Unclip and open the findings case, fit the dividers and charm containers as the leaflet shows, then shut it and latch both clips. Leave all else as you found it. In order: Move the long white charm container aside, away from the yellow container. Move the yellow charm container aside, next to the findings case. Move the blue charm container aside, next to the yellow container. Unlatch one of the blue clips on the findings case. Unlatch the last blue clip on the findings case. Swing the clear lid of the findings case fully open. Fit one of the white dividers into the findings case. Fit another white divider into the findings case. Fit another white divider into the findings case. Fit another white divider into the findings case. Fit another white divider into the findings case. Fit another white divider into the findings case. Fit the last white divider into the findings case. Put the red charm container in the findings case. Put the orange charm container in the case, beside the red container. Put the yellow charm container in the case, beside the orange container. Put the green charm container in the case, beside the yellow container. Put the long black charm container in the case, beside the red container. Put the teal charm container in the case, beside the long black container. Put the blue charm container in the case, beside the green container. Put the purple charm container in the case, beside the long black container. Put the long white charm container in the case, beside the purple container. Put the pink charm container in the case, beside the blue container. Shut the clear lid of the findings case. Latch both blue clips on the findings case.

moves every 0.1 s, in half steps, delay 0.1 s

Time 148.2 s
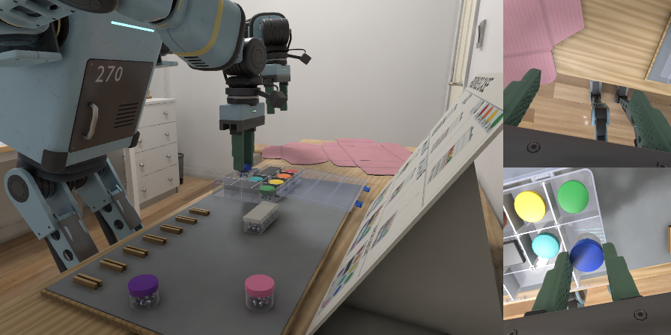C515 R496549425501600499455500411032e447469371 L517530505505600498456500410090e497470580

hold
hold
R502516499
R502530499
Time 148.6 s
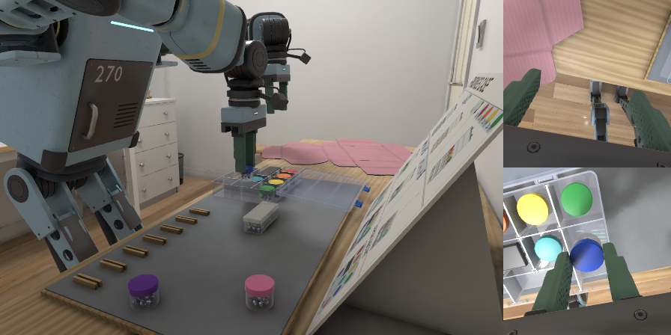C515 R497551425501600499455500411032e447470371 L517530505505600498456500410090e497470580

R502536499
R502530499500500500510
R500518500500500500508
R500506500
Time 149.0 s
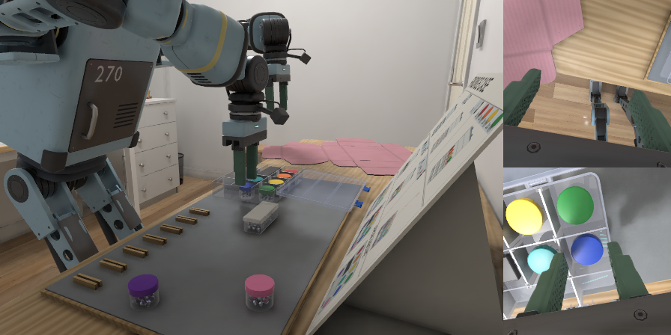C515 R497557425501600499455500411042e448473372 L517530505505600498456500410090e497470580

hold
R500496500
R500478497
R496460488500500500514
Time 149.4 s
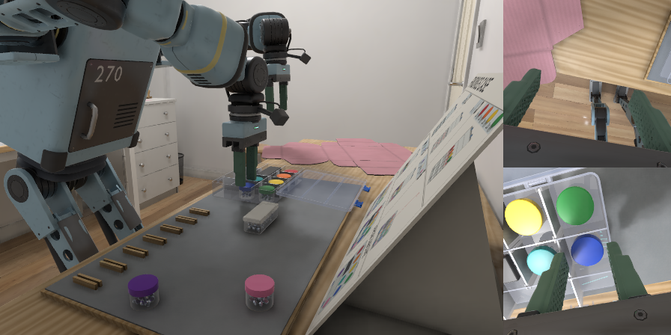C515 R497556425501600499455500411040e448473371 L517530505505600498456500410090e497470580

R484464455e469472468
R474480423e447480447
R469492402e434490439
R468498397e432500443
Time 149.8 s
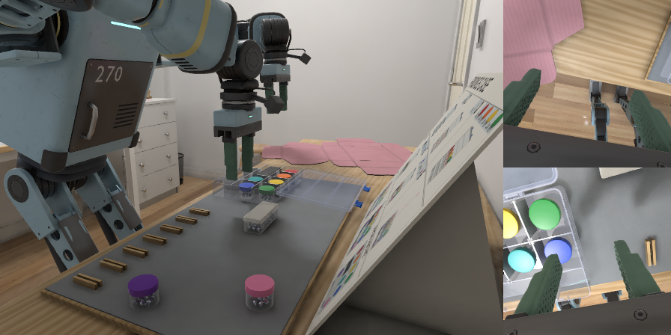C515 R493550413502600499455500411054e442469365 L517530505505600498456500410090e497470580

R469502399501498502500e431500449
R467502400
R467500400
R468500397
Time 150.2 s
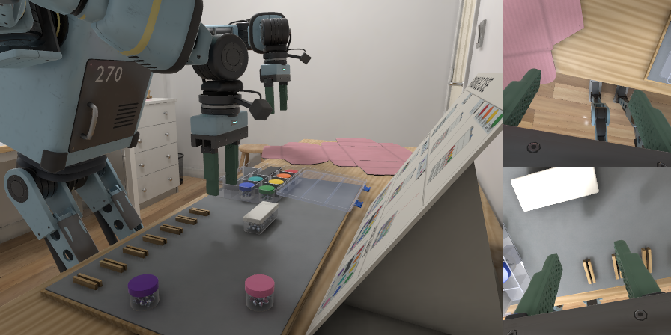C515 R486550391501600500456500410054e426469353 L517530505505600498456500410090e497470580

R468500397500500500500
R468500397e431502473
R466502399500498500500e438502478
R468502397e447504484
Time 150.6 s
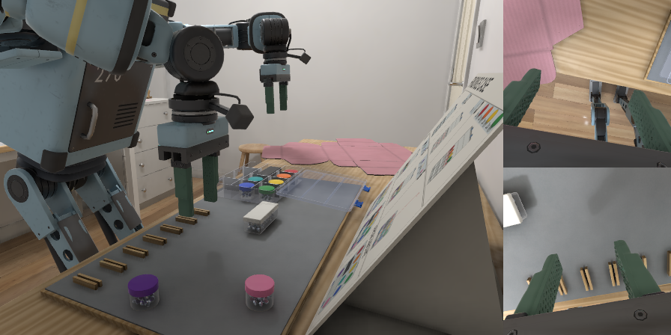C515 R479550369501600500456501410054e411470346 L517530505505600498456500410090e497470580

R469502399
R470500401
R468506405
R473508416
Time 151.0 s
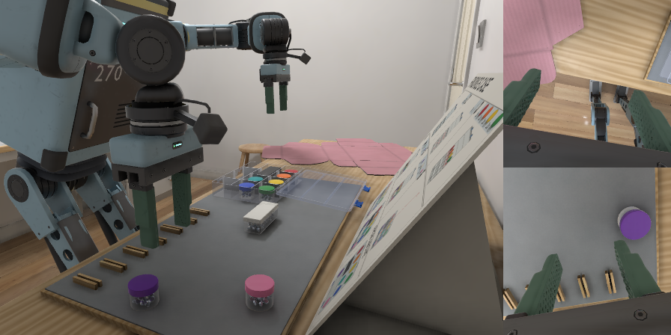C515 R472551347501600500457501410054e400471343 L517530505505600498456500410090e496470580

R482514441500498500500
R491520470
R496514488
hold
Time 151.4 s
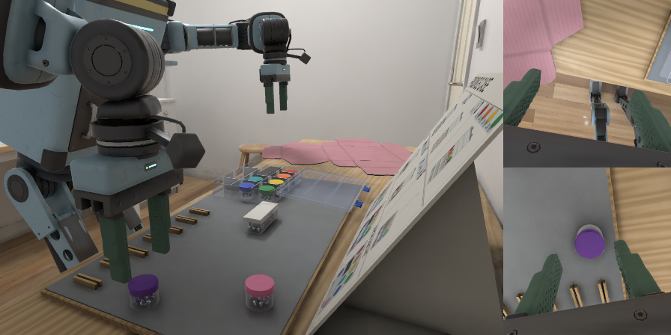C515 R469554337501600501458501409054e396473343 L517530505505600498456500410090e496470580

hold
hold
R502514499500500500494
R502528499500500500487
R499530498
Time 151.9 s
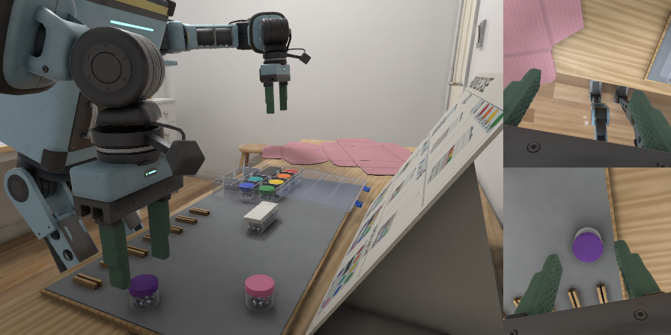C515 R469557336501600501458501409042e397474343 L517530505505600498456500410090e496470580

R499524498
R500514500
hold
hold
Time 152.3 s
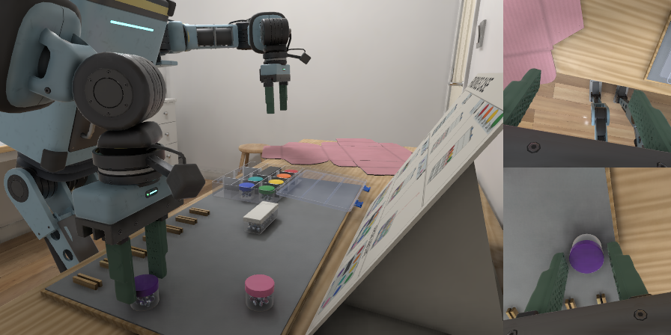C515 R469560336501600501458501409041e397476343 L517530505505600498456500410090e497470580

R500500500500500500484
hold
hold
hold
R500496500
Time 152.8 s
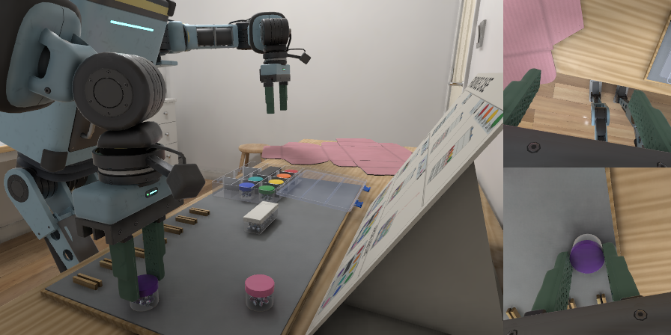C515 R469560336501600501458501409033e397476343 L517530505505600498456500410090e497470580

R500478500500500500491
R502456503e492478499
R505436521
R510430542
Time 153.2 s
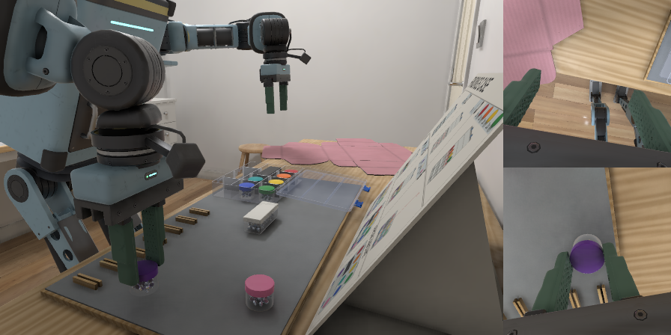C515 R469552338501600500458501409032e396472343 L517530505505600498456500410090e497470580

R519454570
R525484593500502503500
R527500602
R528500603
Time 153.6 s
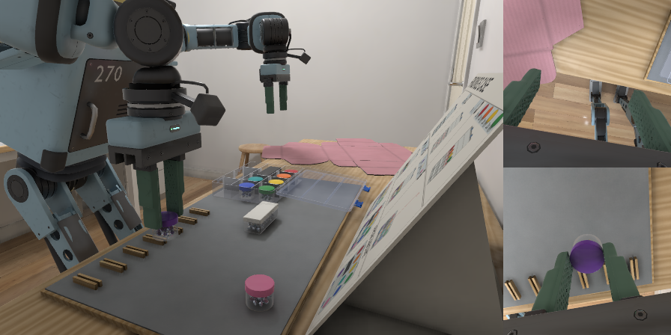C515 R474546356500600500457500410032e401470344 L517530505505600498456500410090e497470580

R528502603e548488512
R528502603e556488516
R527500602e562490522
R528500603e566492526
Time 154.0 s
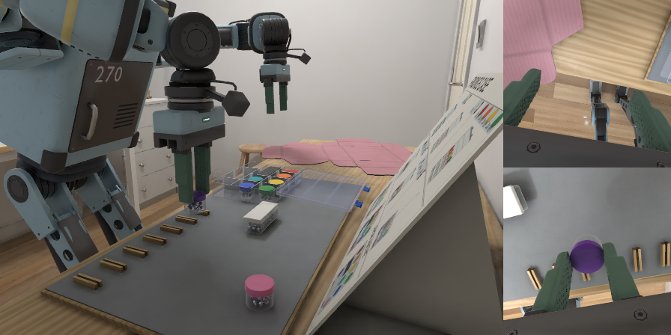C515 R480546378500600500457500410032e413468347 L517530505505600498456500410090e497470580

R528500603500502500500e569492531
R527502602e570494536
R528502603e571496540
R529498602500500497500e570496546
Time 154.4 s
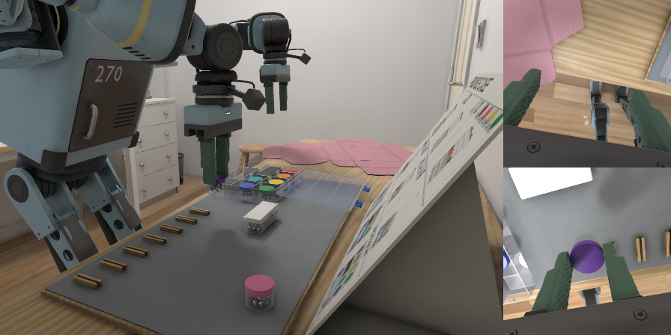C515 R486546400500600500456500410032e428466355 L517530505505600498456500410090e497470580

R527500602e573502553
R528500601500500500500e572502559
R528502603e571504564
R528500601e564500568
